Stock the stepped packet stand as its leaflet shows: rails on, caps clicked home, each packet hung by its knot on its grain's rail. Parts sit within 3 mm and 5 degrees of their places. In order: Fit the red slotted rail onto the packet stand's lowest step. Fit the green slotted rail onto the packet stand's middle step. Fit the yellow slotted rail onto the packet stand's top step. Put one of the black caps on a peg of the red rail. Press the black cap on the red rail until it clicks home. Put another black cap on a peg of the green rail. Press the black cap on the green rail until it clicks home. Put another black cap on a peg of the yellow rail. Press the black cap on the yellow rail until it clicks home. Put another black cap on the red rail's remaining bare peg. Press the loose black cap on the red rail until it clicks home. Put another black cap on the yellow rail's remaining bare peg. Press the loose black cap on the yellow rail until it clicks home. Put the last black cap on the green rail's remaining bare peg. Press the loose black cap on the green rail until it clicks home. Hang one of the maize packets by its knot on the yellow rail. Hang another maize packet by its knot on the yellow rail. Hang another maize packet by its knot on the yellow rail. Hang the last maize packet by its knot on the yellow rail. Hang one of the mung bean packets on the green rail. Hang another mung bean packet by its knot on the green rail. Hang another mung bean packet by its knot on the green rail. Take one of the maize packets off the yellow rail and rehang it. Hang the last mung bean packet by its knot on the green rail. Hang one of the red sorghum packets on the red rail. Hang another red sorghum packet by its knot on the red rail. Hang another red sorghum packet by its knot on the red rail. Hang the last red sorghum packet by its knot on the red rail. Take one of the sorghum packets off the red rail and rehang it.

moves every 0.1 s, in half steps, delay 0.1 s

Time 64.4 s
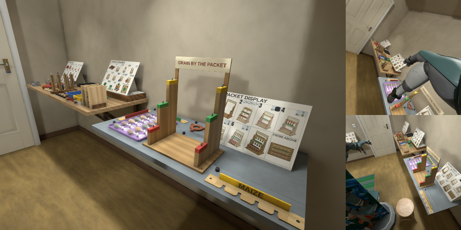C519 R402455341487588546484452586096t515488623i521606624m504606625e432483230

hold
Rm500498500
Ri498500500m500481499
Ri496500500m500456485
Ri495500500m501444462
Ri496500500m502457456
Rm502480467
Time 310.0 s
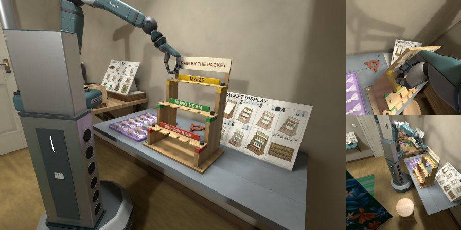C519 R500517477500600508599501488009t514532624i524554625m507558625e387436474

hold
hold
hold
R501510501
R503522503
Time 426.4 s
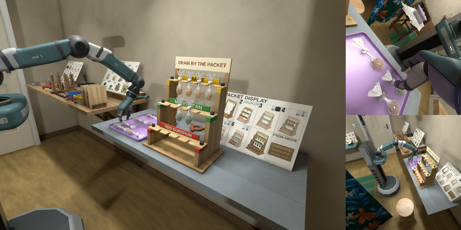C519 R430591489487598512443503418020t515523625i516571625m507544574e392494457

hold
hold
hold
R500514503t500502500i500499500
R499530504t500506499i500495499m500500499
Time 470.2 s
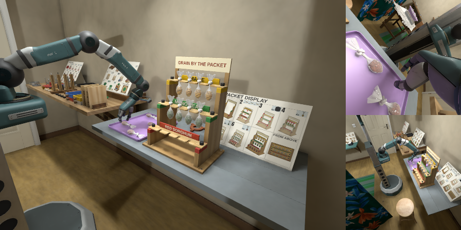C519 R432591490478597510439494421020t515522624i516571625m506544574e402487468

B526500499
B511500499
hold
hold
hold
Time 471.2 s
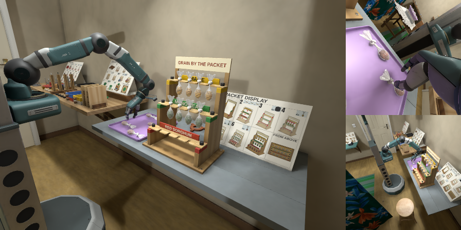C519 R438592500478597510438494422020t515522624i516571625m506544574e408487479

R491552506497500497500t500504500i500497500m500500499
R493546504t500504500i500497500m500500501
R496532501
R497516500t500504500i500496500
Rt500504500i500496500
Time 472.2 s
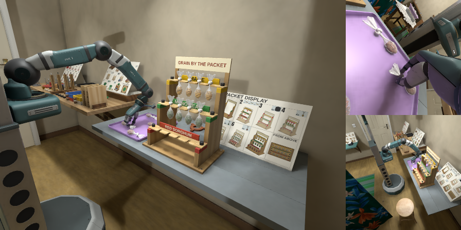C519 R436605501480598508437493422009t515531624i516565625m506544574e409495482

hold
R500490500m500500497
R503472500m500500497
R510452496506500494500t500507498m500500497
R523438486516500487500m500500497
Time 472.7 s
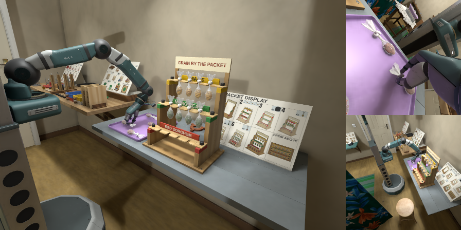C519 R437601501480598509437494422008t516532624i516564625m506544570e408493482

R540434475528498478500
R555444468538496468500m500500497
R561452465540492461500
R561454465537490455500m500500497
R561454465534490452500
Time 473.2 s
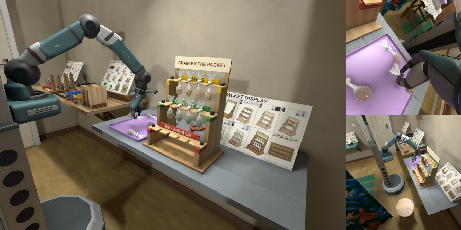C519 R451586494506592538445535424008t515532624i516564624m506544566e403470468

R561456465530488451500m500501497
R561460468524488451500
R558466468520488452500
R548472472513490459500
R535478479509494469500
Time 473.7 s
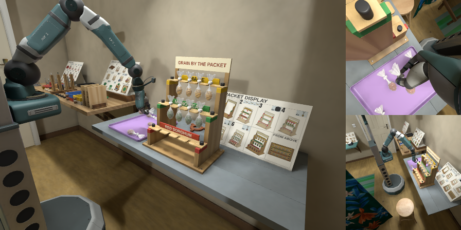C519 R468574486538570560478570432008t515532624i516564624m506545563e394455454

R521488487504496482500
hold
hold
hold
hold
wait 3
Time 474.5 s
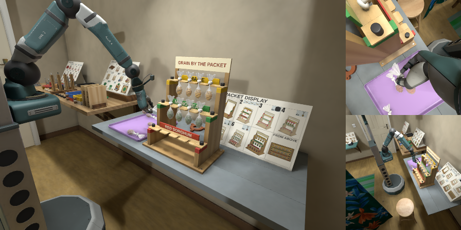C519 R472571484544564563488574433008t515532624i516564624m506545563e393453451

B496500501
B485500501
B469500500
R499498496501500499500 B456500499
B449500500
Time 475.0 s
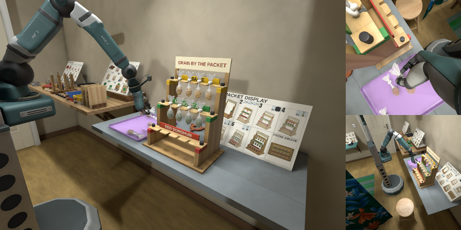C519 R468572476544564563488574433008t515532624i516564624m506545563e389453445

B449500500
Rt502508498i501493499 B454500500
B465500500
B480500500
hold
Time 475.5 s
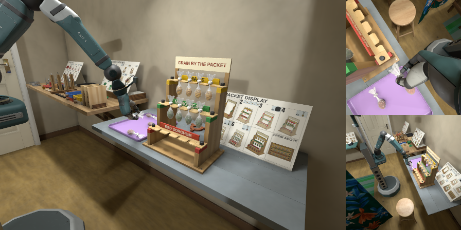C519 R456571455544563563489574434008t516532624i516564625m506545563e377453423

hold
hold
hold
R506502489499494493500
R516508479499488484500
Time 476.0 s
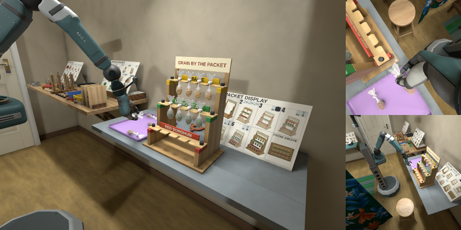C519 R457572454544563563490574433008t516532624i516564625m506545563e377453422

R523510463497482472500
R527512451495478460500
R530512442490476453500
R534510438486476446500
R531510438482478442500
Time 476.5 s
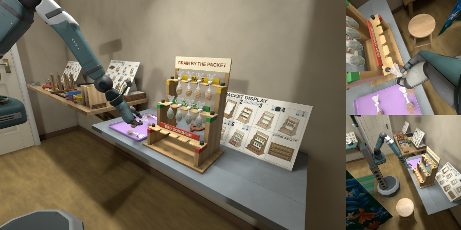C519 R464574443550552569527567431008t516532624i516564625m506545563e380455417

R530512439478482440500
R531516446476486442500
R536518456475488440500
R541520473478490443500
R542520489482494450500
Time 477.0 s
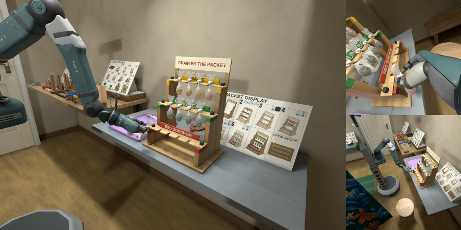C519 R473578430563537568564525427008t516532624i516564625m506545563e394467413

R534516497487496462500
R523510503490498473500
R511506503496498484500
hold
hold
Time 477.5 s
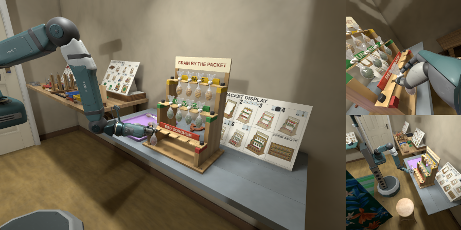C519 R480580430569526568570500429008t516532624i516564625m506545563e404483413

hold
Rt500507499i501491498
hold
R501498499
hold
hold
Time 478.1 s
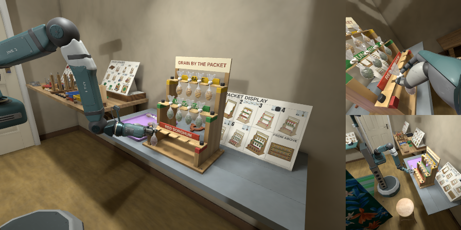C519 R480580430569526568570501428008t515531624i516564625m506545563e404484413

hold
R508502509503500497500
R515504518506498497500
R518504524506496497500
R518502524
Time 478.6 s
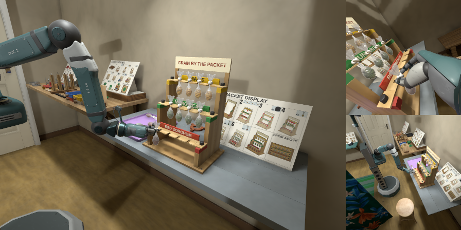C519 R483581433569523569571501429008t515531625i516563625m506545563e405485414

R518500521501496499500
R515500518t501507498i501495498
R510504513t500502499i500498499
R506506509500498500500t500499500i500501500
Rt500496500i500503500
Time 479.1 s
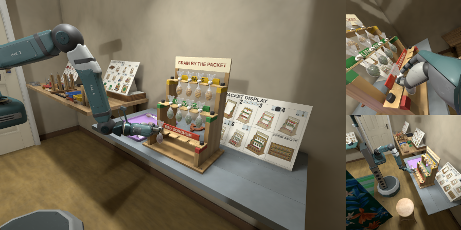C519 R487581438567522571572502431009t515531624i516564625m506545563e406488416

Rt500495500i500505500
R500500500t500492500i500507500m500499505
Rt500494500i500504500m500499506
Rt500497500m500500506
Rm500500506
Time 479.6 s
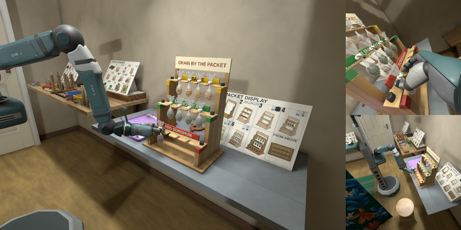C519 R487582438567522571573501431020t515523624i516571625m506544567e406488416

Rm500500506
R489496489500502500500i499500500
R475490477499504501500
R453478484500502508500m500500501
R435466502503500517500
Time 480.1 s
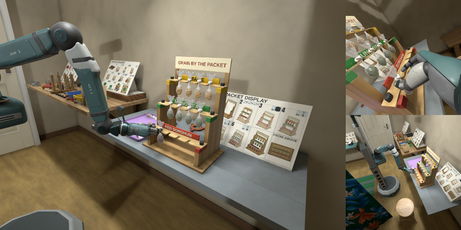C519 R483580435568523570572502430020t515523624i515571625m506544574e405486415

R430460538505494528500
R437462576508488537500
R454474599507486544500
R471486610504486550500
R482498607503488551500
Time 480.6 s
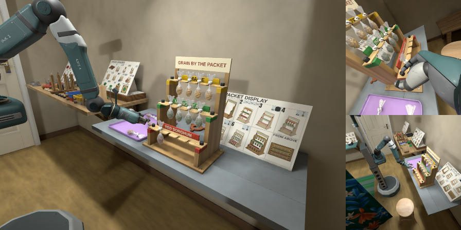C519 R467572451552538577572529437020t515523624i515571625m506544574e391466420

R490506600500492548500
R494506579497496540500
R495504555497498528500
R497502528497498514500
R497500511
